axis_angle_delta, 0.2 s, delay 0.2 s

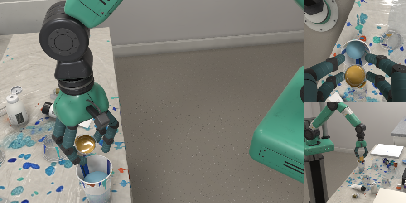R 417 350 154, -4 0 -100, 27 96 -1, 34, tips 18 -25 147, 18 25 147, -18 26 147, -18 -26 147. Camera 36 657 658, 46 -62 -63, -81 -59 0

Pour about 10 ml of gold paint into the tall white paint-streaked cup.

position: -0.5 0.2 -0.8; rotation: -0.25 -0.97 0.01 18.5; gripper: 3.4; index: 0.0 0.0 0.0; middle: 0.0 -0.7 -0.1; ring: 0.0 0.7 -0.1
